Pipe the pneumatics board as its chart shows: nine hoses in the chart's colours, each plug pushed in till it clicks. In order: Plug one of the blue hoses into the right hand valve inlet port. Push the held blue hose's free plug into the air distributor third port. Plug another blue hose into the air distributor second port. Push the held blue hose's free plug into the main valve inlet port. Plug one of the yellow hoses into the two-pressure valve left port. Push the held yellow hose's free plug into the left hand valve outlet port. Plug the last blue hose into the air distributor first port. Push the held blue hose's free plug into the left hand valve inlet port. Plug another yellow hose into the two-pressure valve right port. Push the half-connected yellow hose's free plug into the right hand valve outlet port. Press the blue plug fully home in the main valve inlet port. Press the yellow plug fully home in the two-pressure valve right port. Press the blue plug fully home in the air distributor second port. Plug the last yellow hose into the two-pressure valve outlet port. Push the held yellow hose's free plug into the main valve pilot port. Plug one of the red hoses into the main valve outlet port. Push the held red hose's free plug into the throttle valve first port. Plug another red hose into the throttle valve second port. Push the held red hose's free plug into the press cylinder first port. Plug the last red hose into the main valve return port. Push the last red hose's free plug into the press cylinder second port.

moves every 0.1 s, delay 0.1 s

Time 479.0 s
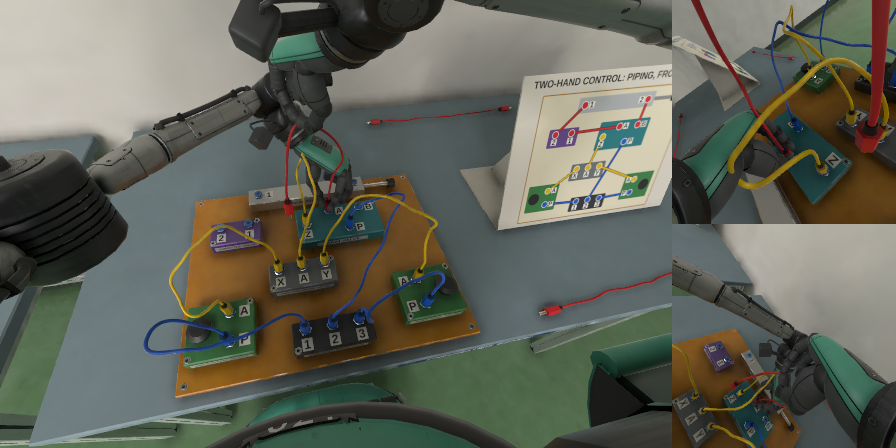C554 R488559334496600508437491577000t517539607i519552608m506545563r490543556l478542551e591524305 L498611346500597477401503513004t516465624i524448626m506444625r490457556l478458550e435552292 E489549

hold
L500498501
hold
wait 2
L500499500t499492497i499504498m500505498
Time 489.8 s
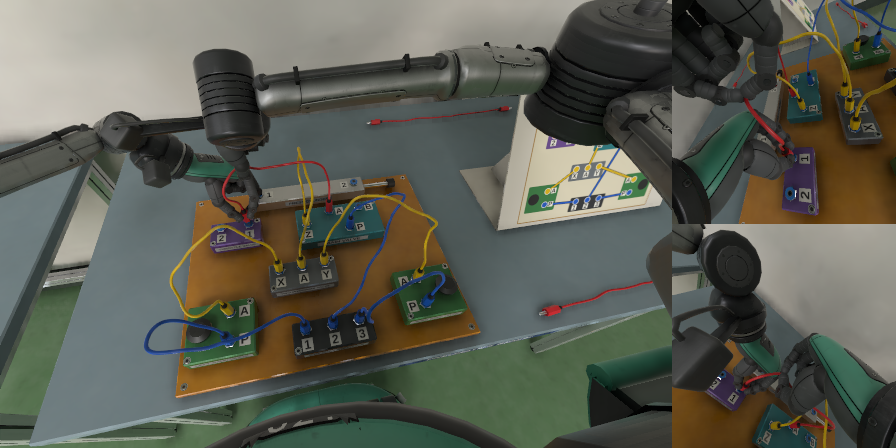C554 R462582339497599510466489594000t517539607i519552608m506545563r490543556l478542551e558531316 L458609337514597481418501443005t516465624i524447624m506444625r490457556l478459551e387549264 E489549

L499512499t500487496i499505499m500507497
L499512499t500486495i498506498
R500501501 L499511499t499485495m499508496
L499507499t498486495i499504498m499509496
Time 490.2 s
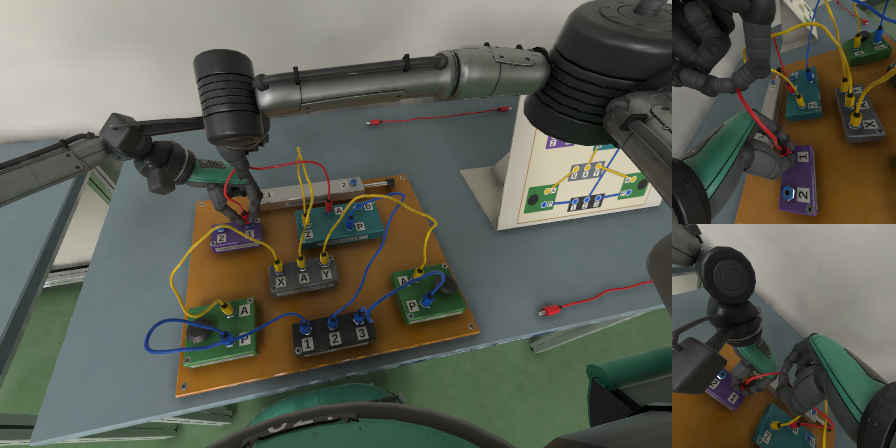C554 R462582339497599510466489594000t517539607i519552608m506545563r490543556l478542551e558531317 L458612337514597481418501443003t517464624i523448625m507443625r490457556l478459551e387550265 E489549

L499506499
hold
hold
L499503499t498490497i499503499m500507497
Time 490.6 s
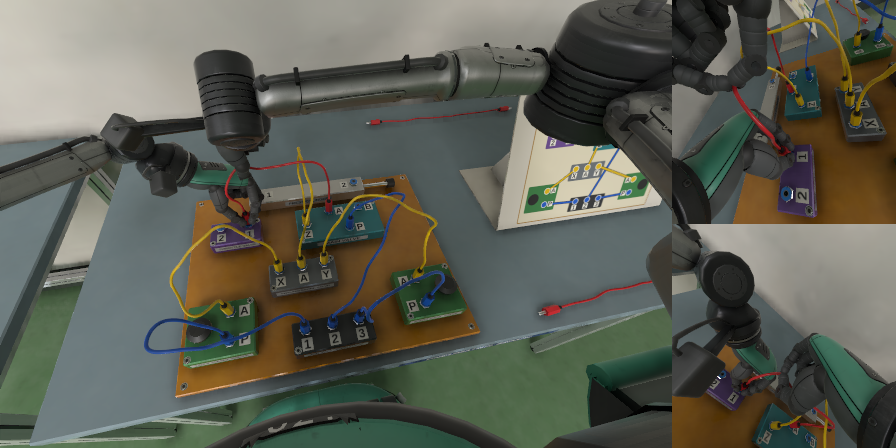C554 R462583339497599510466489594000t517539607i519552608m506545563r490543556l478542551e558531317 L459613337514597481418501443003t517464623i523448624m506443624r490457556l478459551e387551265 E489549

L499501499t499497499i500501500m500502499
Lt500501500i500499500m500499500
L499501499t500501500i500499500m500499500
Lt500502500i500498500m500498500
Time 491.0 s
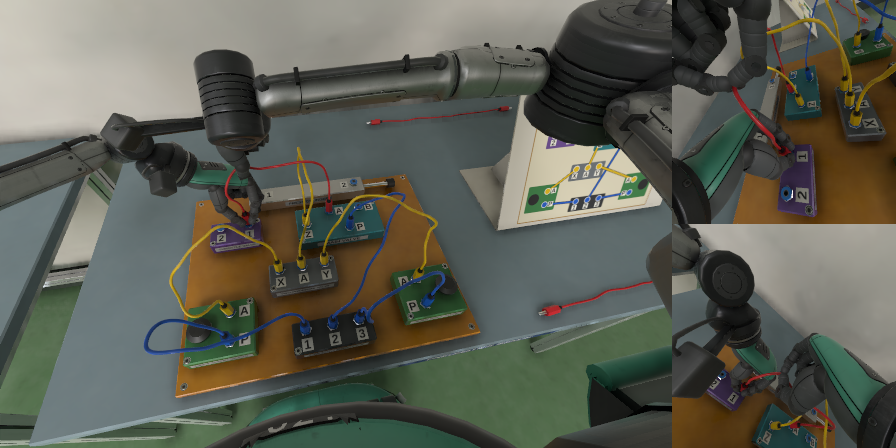C554 R462583339497599510466489594000t517539607i519552608m506545563r490543556l478542551e558531316 L459613337514597481418501443005t517465624i524447625m506442624r490457556l478459551e387550264 E489549

L499499500t500502500i500498500m500498500
L499491500t499506500i500492500m500494500r500501501l500501501
L500483500t499509500i501486500m500490500r500503503l500501504
L501487500i500486500m500492500r500502506l500501503
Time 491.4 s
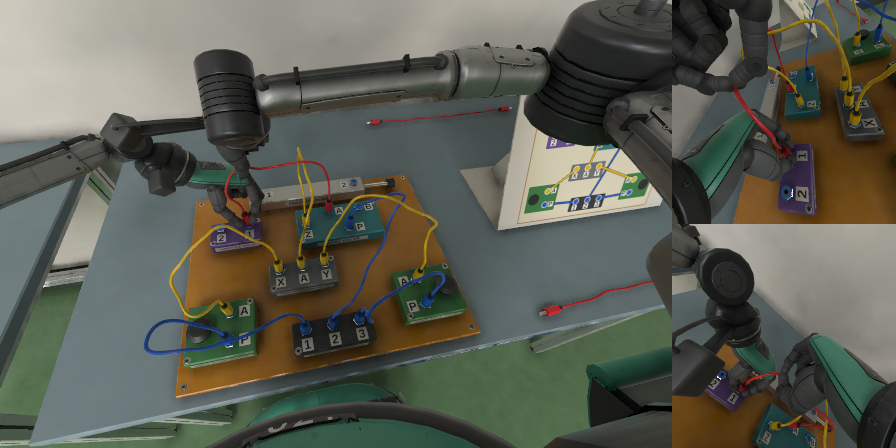C554 R462583339497599510466489594000t517539607i519552608m506545563r490543556l478542551e558531316 L458611337514597481418501443011t517467624i524444625m506439625r490458556l478459551e387550264 E489549

Lt499504501i500492501m500496501l501501506
L500499500t499502501r500500503
Lr500500502l501501504
Lr500500502l500500502
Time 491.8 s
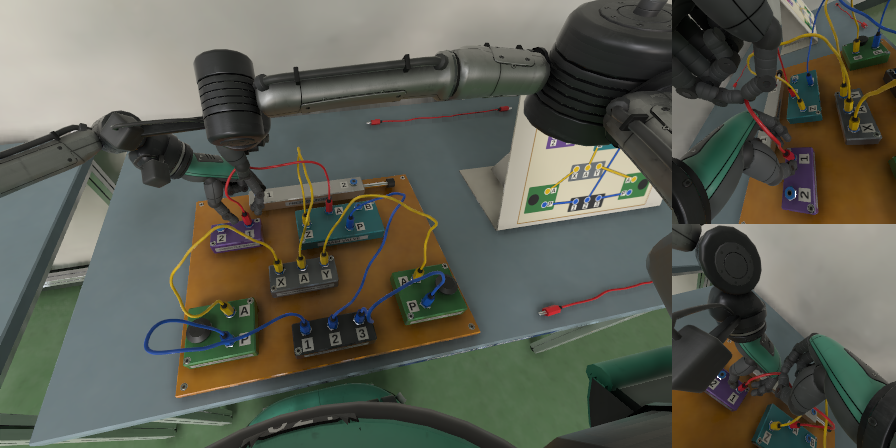C554 R462583339497599510466489594000t517539607i519552608m506545563r490543556l478542551e558531316 L458608337514597481418501443029t515475624i524431625m506431625r490460562l479461557e386549264 E489549

Lr500500502l500500501
L500500500t500493500i500506500m500505500r500500503
L499500501r500500502
L498500502i500506500m500506500
Lt500494500i500506500m500506500
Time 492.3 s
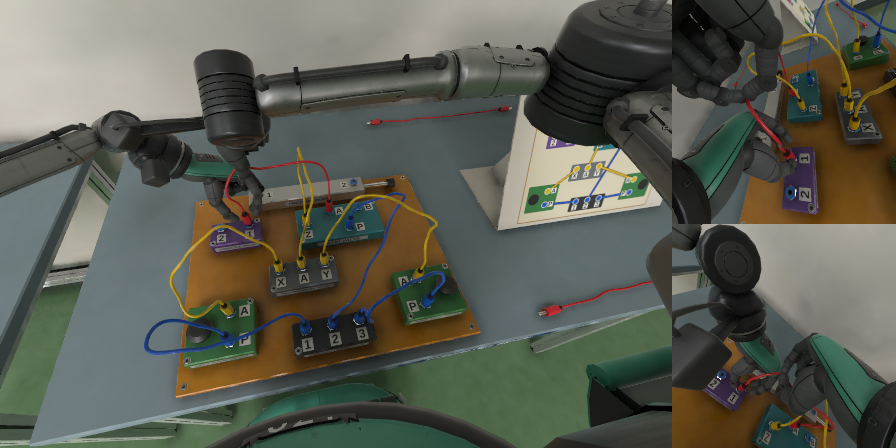C554 R462583339497599510466489594000t517539607i519552608m506545563r490543556l478542551e558531316 L458608337514597481418501443021t515471625i524435626m506435626r490460566l479461559e387549264 E489549

Lt500495500i500506500m500506500
Lt500495500i500507500m500506500
Lt500494500i500507500m500506500
Lt500499499i500507499m500501499
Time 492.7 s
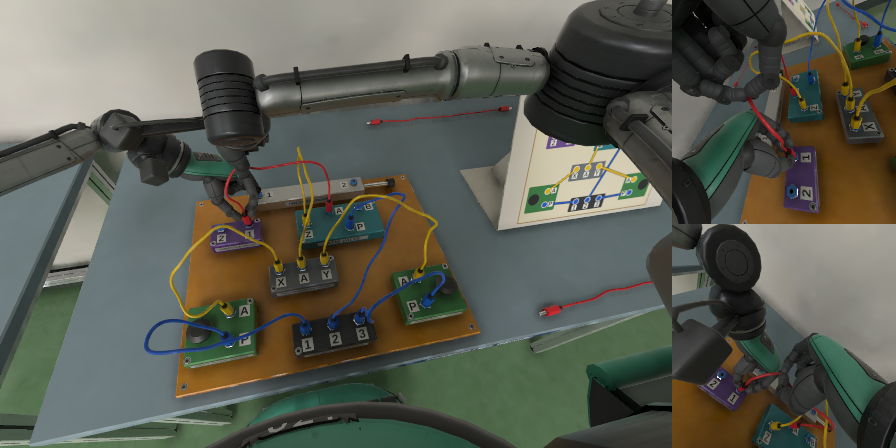C554 R462583339497599510466489594000t517539607i519552608m506545563r490543556l478542551e558531316 L458608338514597481418501443009t515465625i524442626m506441626r490460566l479461559e387549264 E489549

Lt500495498i499503499m500503498
Lt501489496i498503498m500506497r500500498l500500499
Lt501485495i498503498m500508497r500500497l501500497
L500501500i499504498m500507497
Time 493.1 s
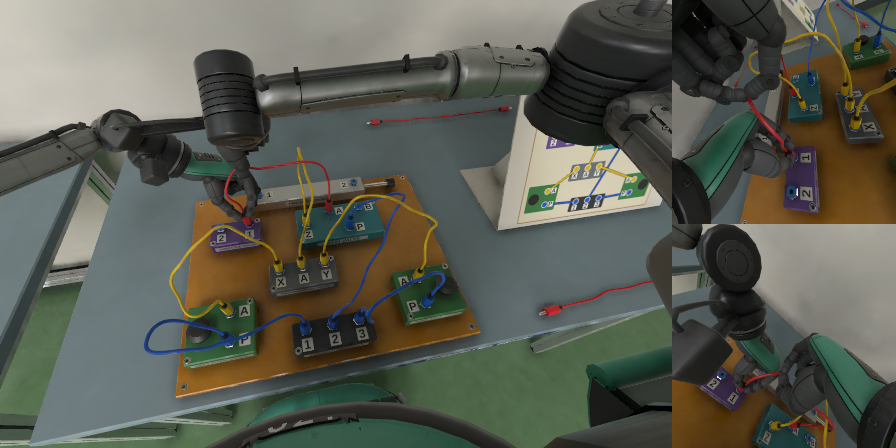C554 R462583339497599510466489594000t517539607i519552608m506545563r490543556l478542551e558531316 L458608338514597481418501443004t516464624i523446625m506443626r490460565l478461559e387549264 E489549

L500505500t500488496r500500497
L500508500t499495499i500501500m499505498r500500497l500500498
L499510499l500500498
L499510499r500499498l500499498
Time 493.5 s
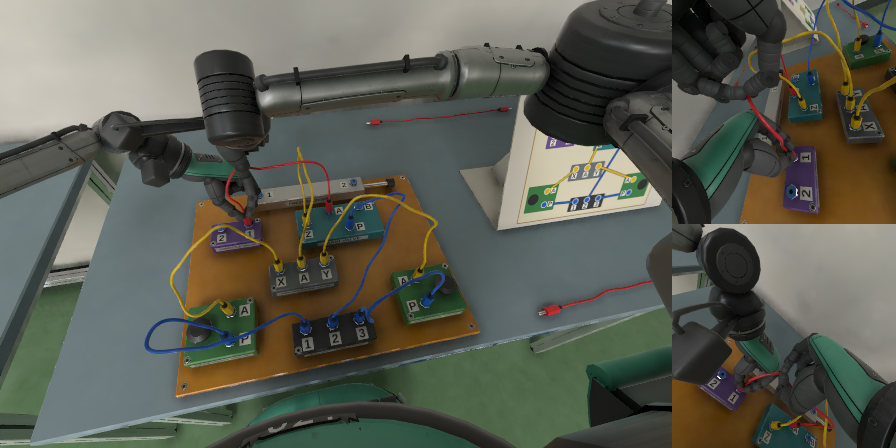C554 R462583339497599510466489594000t517539607i519552608m506545563r490543556l478542551e558531317 L458609338514597481418501443002t517462624i523447625m506443626r490460561l479461556e387549265 E489549

Lt498494498
Lt499494498i500502499m500504498r500499500l500499500
Ll500500501
hold
Rt501506496i501496497m500500501r500500501l500500501 L499507500t499497499i499501500m500502499
R500501501t500497499i499507499m500498503r500499504 L500503499t499500500i499500500m500500501l500500499
Rt499487498i498517499m500500506r500498508l501499504 L500501499t500501500i500499500m500499500
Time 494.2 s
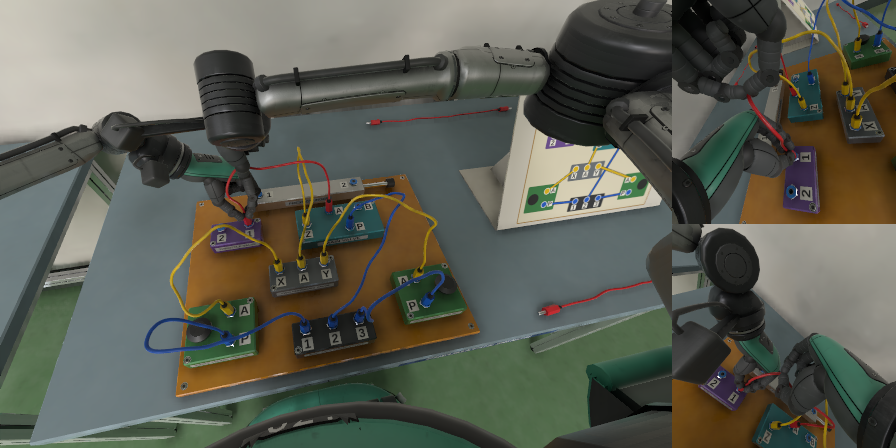C554 R462583339497599510466489594000t517539607i519552608m506545563r490543556l478542551e558531317 L458609338514597481418501443003t517462624i524446625m506443625r490459560l478460555e387550265 E489549

Rt499481500i497520500m500499506r500498505l501498505 Lt500502500i500498500m500499500
Ri498516501m500500505r500500502 Lt500503500i500497500m500498499
Rt500491501i499508500m500500506r500500502 Lt500504500i500497500m500497500
R500500500t500497500l500500502 Lt499510500i501488500m500491499r500500502l500500502
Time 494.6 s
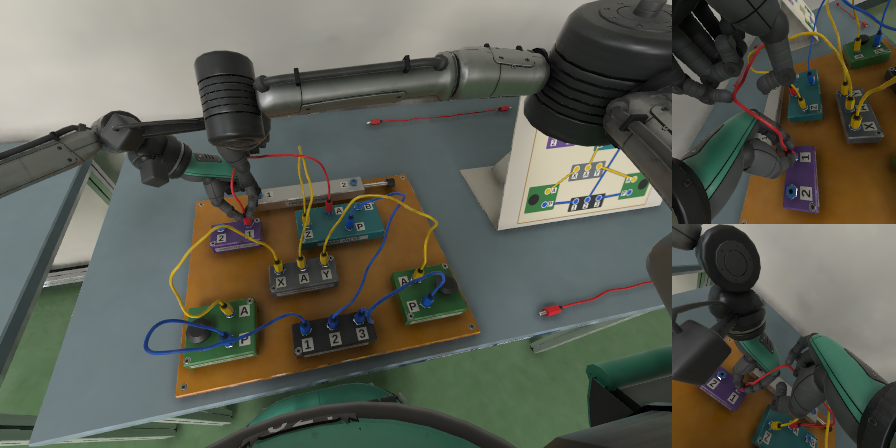C554 R462583339497599510466489594020t517523606i517572608m506543570r490541562l479540556e558531316 L458609337514597481418501443006t517464624i523445625m506441626r490459560l478460554e387549264 E489549

Rm500500503 Lt499510500i501484500m500490500
Rr500500502l500500502 Li500486500m500493500r500500503
L500499500t499503500i499495500l500500502
L500499500i499501501r500500502
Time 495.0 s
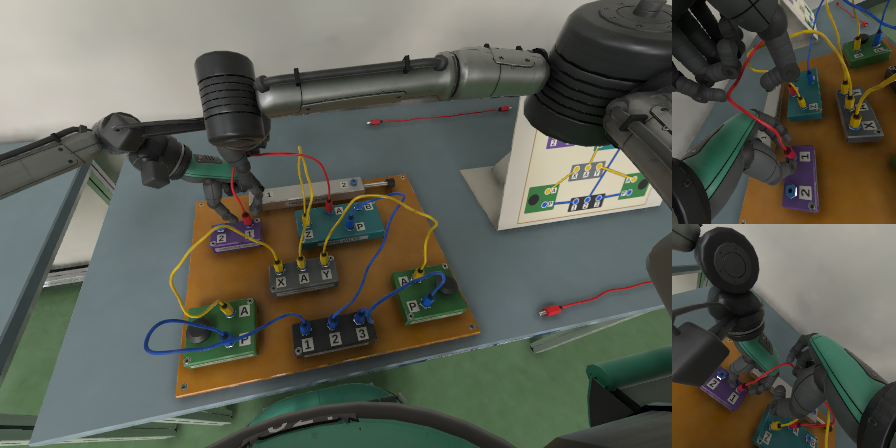C554 R462583339497599510466489594024t517520606i516575607m506544574r490541564l478540558e558531316 L458609337514597481418501443028t516474624i524430625m506431625r490459563l478460556e387550264 E489549

Rr500500501 Lr500500502l500500502
R500499500t500502500i500497500l501499501 L500499500t500501500i500501500m500499500
R500493499t501507500i501492500e500493500 L499496502r500501502l501501502e499495501
R500485499t501511500i501488500 L496492504
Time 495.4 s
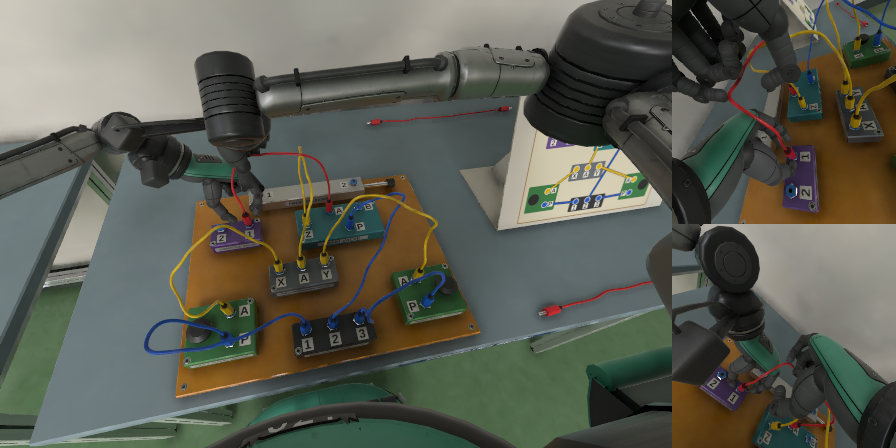C554 R462583339497599510466489594024t517520606i516574607m506544574r490541566l478540559e558531316 L458609337514597481418501443029t515475624i523431626m506431625r490459565l478460558e387550264 E489549

R500474498t500505500i500499500 L488488506i500499500
R501465498t500501499i500499499m500500499r500500499l500500499 L478486508
R503461499t500498500i501497500m499500500r500499500l499500500 L467486509
R509465501500499500500t501500500i500496500m500500501l500500501e509482497 L460487508
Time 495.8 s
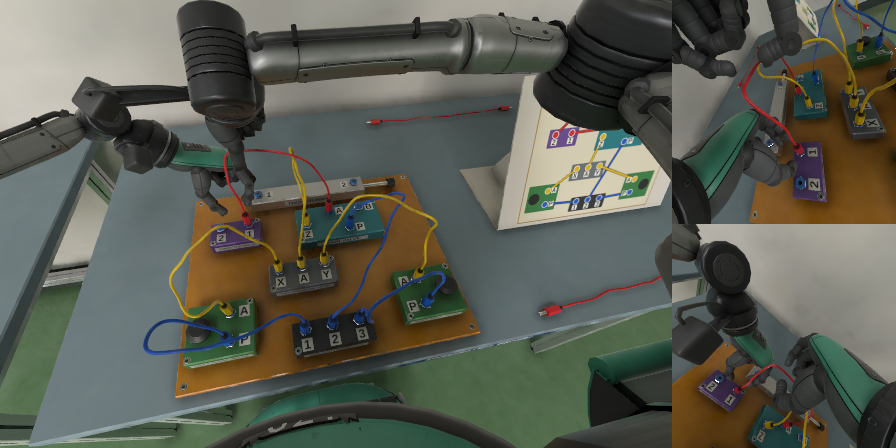C554 R462572338497599510466489594013t517528606i517568607m506543574r490541566l479539559e559526316 L452604340514597481418501443031t515476624i523430625m506430625r490460566l479461560e386547264 E489549

R524478504500497500500t500503501i500496501m500500501l500500501 L458487508
R539490506499495499500t500504500 L460486508
R549499508498494499500t500502499i501498499m500500499r500501499l500500499 L469480505
R552502509498494500500t500500499i500499500m500501500r500501500 L478470501
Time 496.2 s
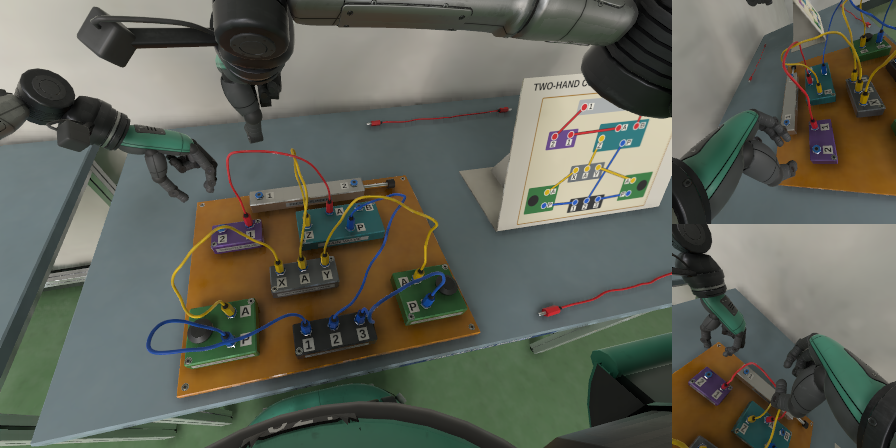C554 R472563340498599510463490592009t518529607i518563608m506543575r490540566l478539560e570522314 L435599344514597481418501443031t515476624i523430625m506430625r490460566l479461560e384545262 E489549

R553503508499494500500i500498499e555505477 L485462498
R552503508499493499500t500502499i500496499m500500499r500500499l501500499 L490457495e494483495
R552502508499493499500t500500501i500499500m500499500r500499500l501500500 L493457493501499500500e493482493
R552501508499494500500t500503500i500498500m500500499r500500499 L491459491501498500500e492483488
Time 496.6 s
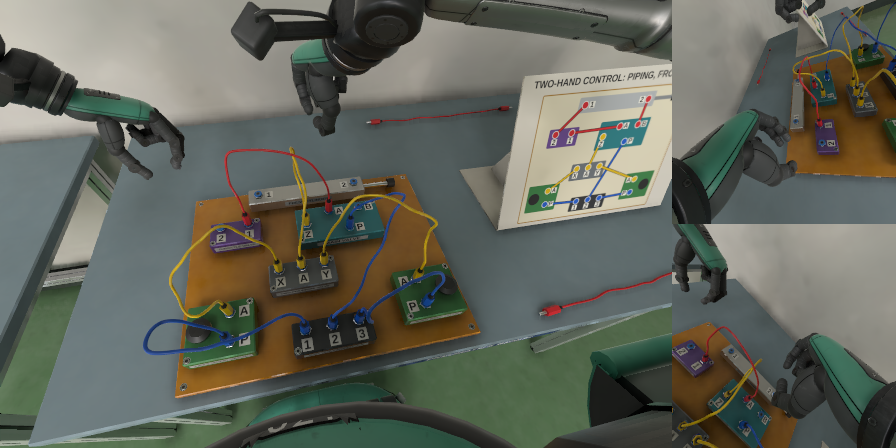C554 R495564343498600508454492588008t518530606i518561607m506544574r490541566l479539559e593525304 L427583344514597481418501443031t515476624i523430625m506430625r490460566l479461560e382539259 E489549

R552502508498494499500t500500501i500502501m500500501r500500501l500500501 L489466485502494499500e488489478
R552502509498494499500 L485471480504490498500
R552503509499494499500 L482476476505487497500
R552502508499494499500 L481478475505486497500
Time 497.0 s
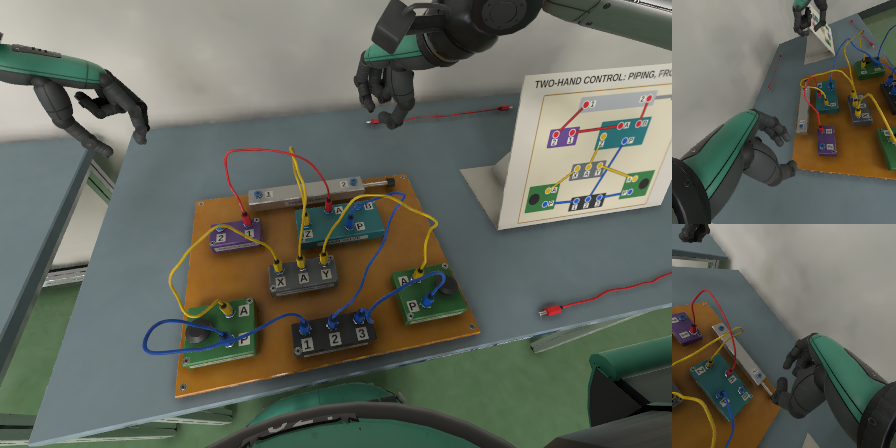C554 R518565347498600505445495584006t518532606i518562608m506543574r490540566l479539560e610527288 L422568338517598487423504436031t515476624i523430625m506430625r490460566l479461560e376534250 E489549

R552502508499494500500 L481478474505486497500
R552503509499494500500 L482478474505486497500
R552503509499494499500 L482479474505486497500
R552502509499494499500 L482479474506486497500
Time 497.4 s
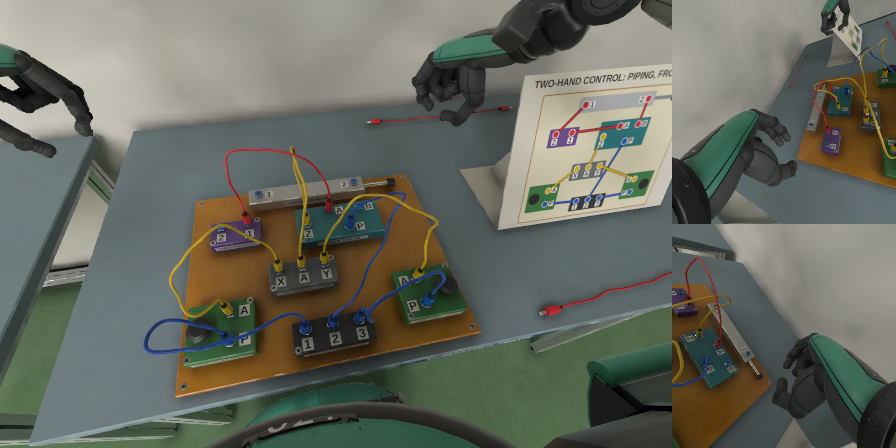C554 R541566350498600503438497578007t518531606i518562608m506543574r490540566l479539560e620530273 L414558327523597499439514422031t515476624i523430625m506430625r490460566l479461560e371531229 E489549

R552502509499494499500 L482478475506486497500
R551503508499494499500 L482479476505486497500
R541502507499495499500 L486484481503489498500
R529501505500497499500 L491490487502493498500
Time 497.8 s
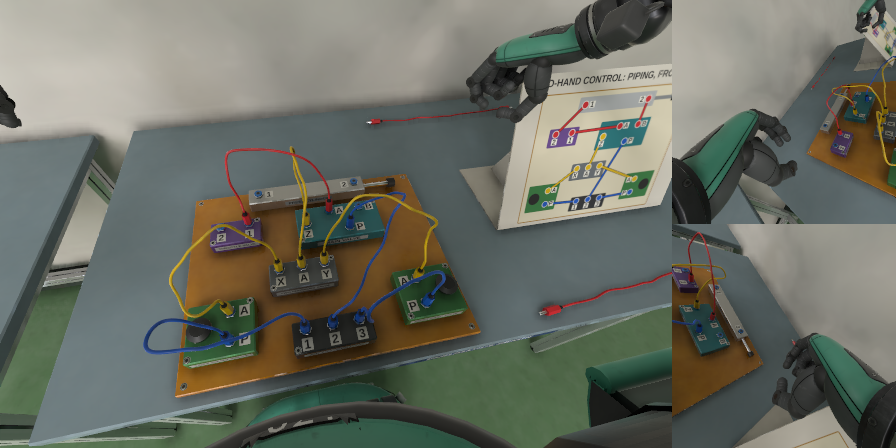C554 R563567354499600501431499572007t518531606i518562608m506543574r490540566l479539560e623530265 L406548317526596514459523412031t515476624i523430625m506430625r490460566l479461560e372528209 E489549

R515501503500498499500 L495495494501497499500
hold
hold
hold
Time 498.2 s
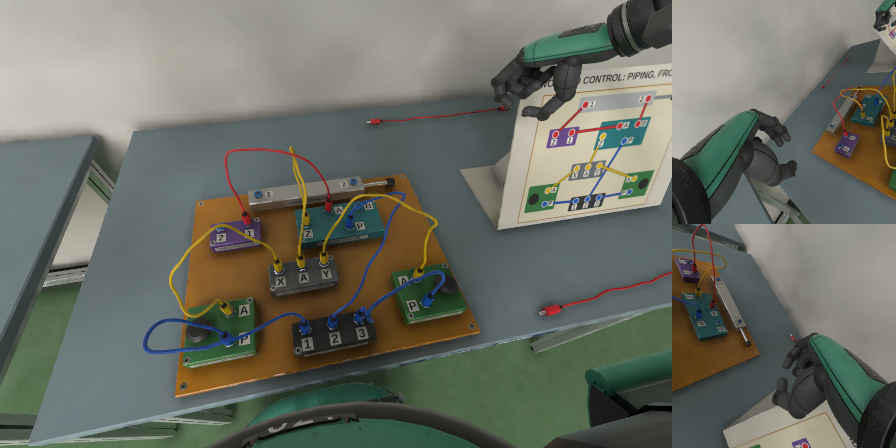C554 R571568355500600500428500569007t518531606i518562608m506543574r490540566l479539560e623530263 L403546313526595517465526410031t515476624i523430625m506430625r490460566l479461560e373528203 E489549

B500499499
B500494491
B501485477
B501475463
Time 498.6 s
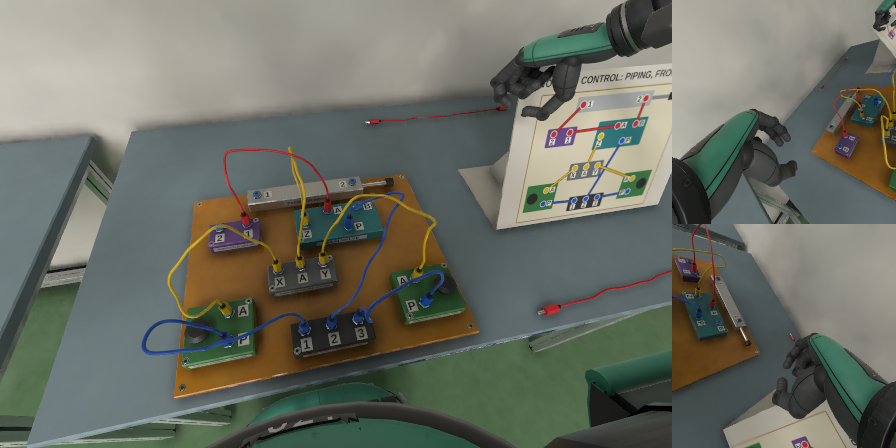C554 R571567355500600500428500570007t518531606i518562608m506543574r490540566l479539560e624530264 L404546314526595517465526410031t515476624i523430625m506430625r490460566l479461560e374528204 E489549

B501466450
B501459440
B501455433
B500453430
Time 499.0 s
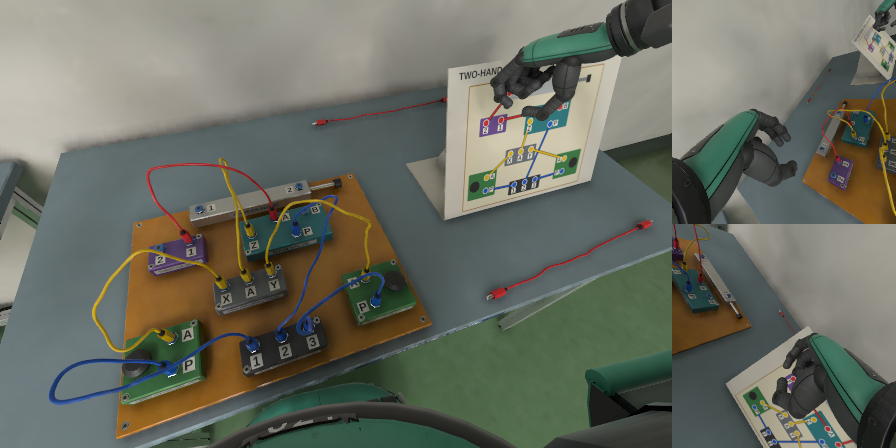C554 R571568355500600500428500570007t518531606i518562608m506543574r490540566l479539560e624530263 L404546313526595517465526410031t515476624i523430625m506430625r490460566l479461560e374528203 E489549

B500454432
B501458438
B501464447
B501473460
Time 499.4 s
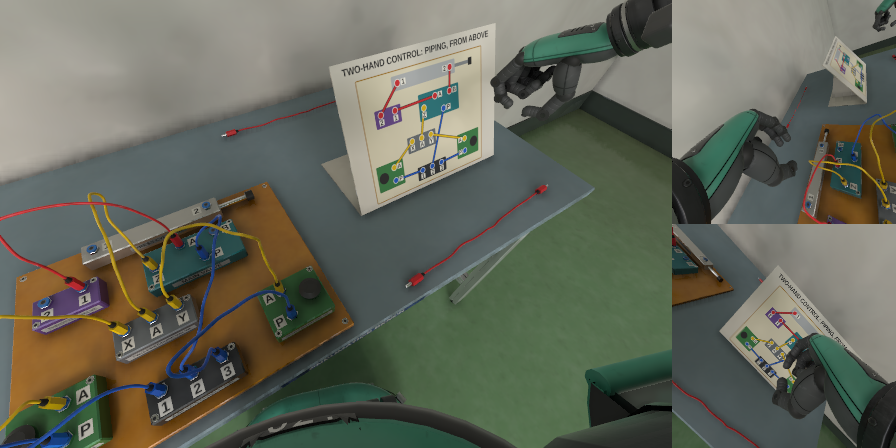C554 R571568355500600500428500570007t518531606i518562608m506543574r490540566l479539560e623530263 L403545313526595517465525410031t515476624i523430625m506430625r490460566l479461560e373528203 E489549

B501483475
B501493489
hold
hold
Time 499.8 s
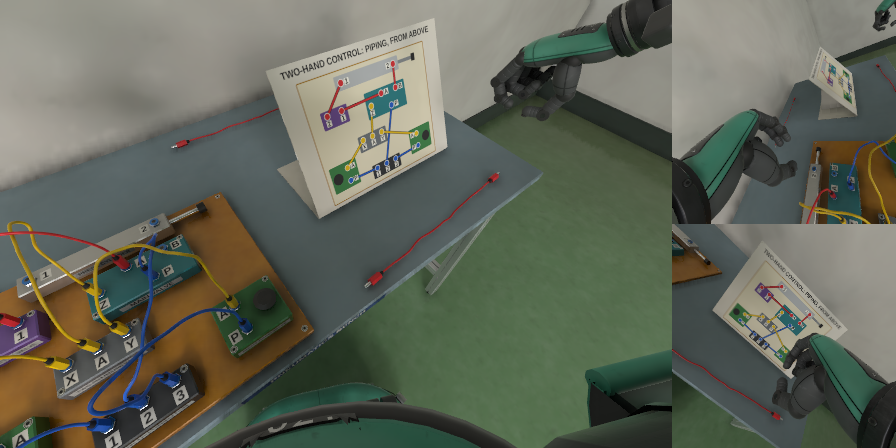C554 R571568355499600500428499570007t518531606i518562608m506543574r490540566l479539560e622530263 L403545313525595517464525410031t515476624i523430625m506430625r490460566l479461560e372528203 E489549

hold
hold
hold
hold
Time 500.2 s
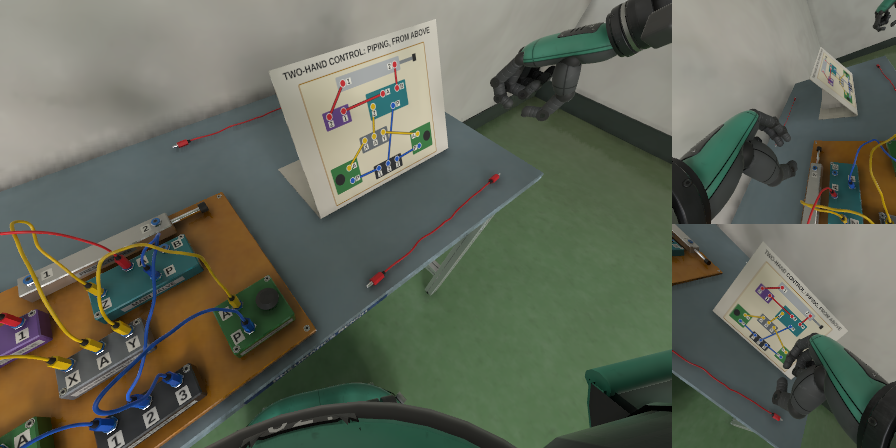C554 R571568355500600500428500570007t518531606i518562608m506543574r490540566l479539560e623530263 L404546313526595517465526410031t515476624i523430625m506430625r490460566l479461560e373528203 E489549

hold
R499509500
R499521500
R499534500500499499500
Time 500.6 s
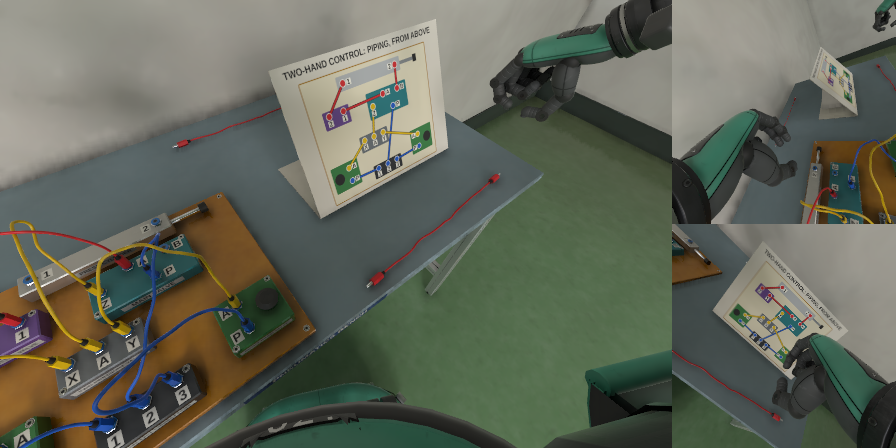C554 R571569355500600500428500570007t518531606i518562608m506543574r490540566l479539560e624530263 L404546314526595517465526410031t515476624i523430625m506430625r490460566l479461560e374528203 E489549

R499543499
R498548499
R497548499500499499500
R497548499
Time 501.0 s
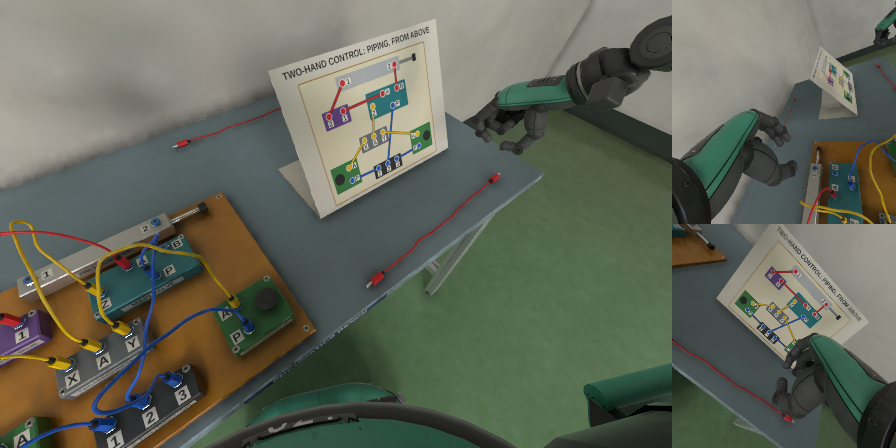C554 R570587355501600500427501569007t518531606i518562608m506543574r490540566l479539560e623531263 L403546314526595517465526410031t515476624i523430625m506430625r490460566l479461560e373528203 E489549

R498547500
R499538500500500500500
R499525499
R500512499500500499500
